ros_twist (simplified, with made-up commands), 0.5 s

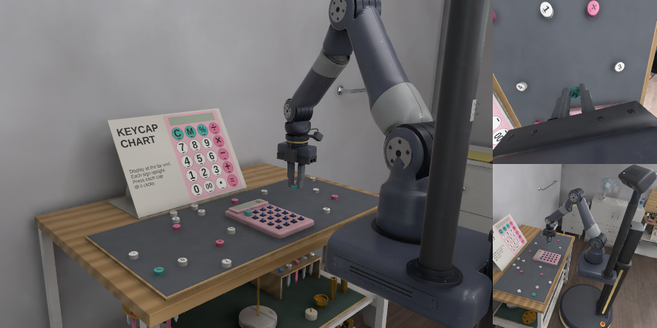R 490 -120 77, 0 -1 -100, -99 -16 0, 20. Base. Camera -334 840 474, 71 -65 -26, -67 -74 1

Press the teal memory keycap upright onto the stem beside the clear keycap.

twist: {linear: {x: -0.011, y: 0.254, z: -0.007}, angular: {x: 0.00, y: 0.00, z: -1.42}}
gripper: {position: 0.000}
cmd_vel: {linear: {x: 0.000, y: 0.000}, angular: {z: 0.000}}
